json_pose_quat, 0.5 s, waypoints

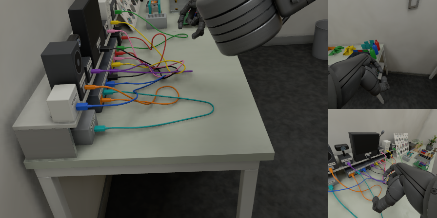R 263 -563 1001, 50 -1 -87, -3 -100 0, 40, tips 12 3 97, 13 76 99, 5 37 62, -8 34 55, -18 32 50. L 420 305 1042, 4 -50 -87, -100 -9 1, 4, tips 15 -27 91, 15 -51 92, 6 -36 62, -8 -34 56, -18 -33 50. Base. Camera 630 117 1317, -32 -75 -58, -90 43 -6
{"right": {"position": [0.263, -0.563, 1.001], "rotation": [0.004, 0.966, -0.012, 0.258], "gripper": 0.040, "thumb": [0.012, 0.003, 0.097], "index": [0.013, 0.076, 0.099], "middle": [0.005, 0.037, 0.062], "ring": [-0.008, 0.034, 0.055], "little": [-0.018, 0.032, 0.050]}, "left": {"position": [0.420, 0.305, 1.042], "rotation": [0.177, 0.712, -0.653, 0.189], "gripper": 0.004, "thumb": [0.015, -0.027, 0.091], "index": [0.015, -0.051, 0.092], "middle": [0.006, -0.036, 0.062], "ring": [-0.008, -0.034, 0.056], "little": [-0.018, -0.033, 0.050]}, "base": [0.000, 0.000, 0.000]}

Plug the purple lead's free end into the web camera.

{"done": true}
